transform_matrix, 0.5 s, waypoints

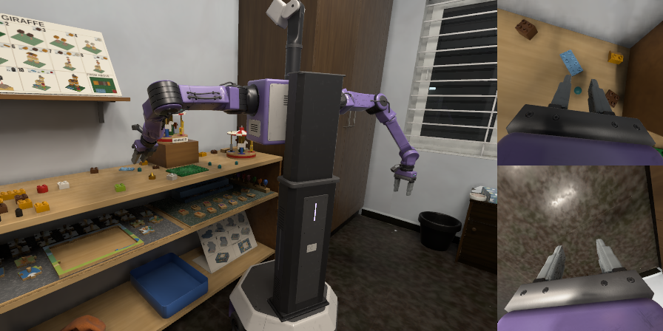R -15 -729 652, 0 0 -100, 100 7 0, 60. L 390 600 837, 58 33 -75, 49 -87 0, 34. Base. Camera -896 618 1120, 88 -40 -24, -41 -91 3
right matrix: -0.073 0.997 0.002 -0.015 0.997 0.073 -0.002 -0.729 -0.003 0.002 -1.000 0.652; gripper: 0.060
left matrix: 0.651 0.494 0.576 0.390 0.366 -0.869 0.331 0.600 0.665 -0.004 -0.747 0.837; gripper: 0.034
base: 0.000 0.000 0.000

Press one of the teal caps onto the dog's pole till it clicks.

left matrix: 0.645 0.495 0.583 0.390 0.365 -0.869 0.334 0.599 0.672 -0.002 -0.741 0.801
